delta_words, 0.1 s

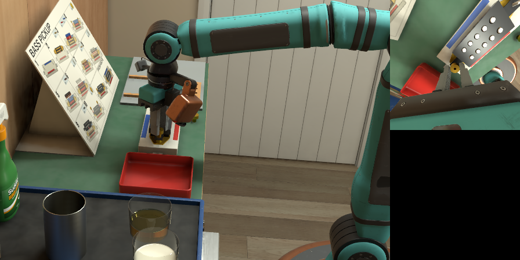R -35 794 1373, 0 100 0, 61 0 79, 22. Camera 858, 3 50 86, 100 -7 0

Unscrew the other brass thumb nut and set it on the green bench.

R near 1 ccw 3 open 14
